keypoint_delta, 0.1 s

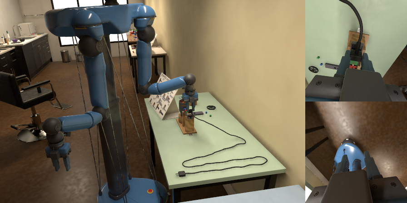R -456 698 878, 0 100 0, -100 0 4, 40. L 221 690 1426, 5 99 12, -99 7 -14, 29. Base. Camera 886, -2 40 92, 100 5 0

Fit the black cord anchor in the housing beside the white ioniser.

R500500500 L509513497515498508457503501 B500500500
